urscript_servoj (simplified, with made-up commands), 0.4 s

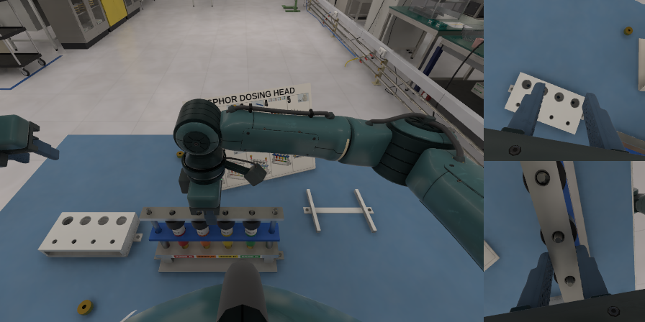R joints 78 6 -84 98 79 -96 1, 368 61 213, 0 1 -100, -100 0 0, 27. L joints 100 89 -94 124 72 -73 -133, 435 400 305, 50 8 -86, 17 -99 0, 44. Torso joints 478. Base. Head 0 45. Camera 111 0 609, 71 0 -70, 0 -100 0
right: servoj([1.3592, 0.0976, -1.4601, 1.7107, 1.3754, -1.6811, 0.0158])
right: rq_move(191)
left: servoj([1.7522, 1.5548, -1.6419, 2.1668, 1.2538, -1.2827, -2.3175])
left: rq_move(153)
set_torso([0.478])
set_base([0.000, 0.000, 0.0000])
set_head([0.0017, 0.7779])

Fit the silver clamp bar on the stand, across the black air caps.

right: servoj([1.3556, 0.0975, -1.4641, 1.7089, 1.3700, -1.6775, 0.0156])
right: rq_move(157)
set_base([0.000, 0.000, -0.0001])
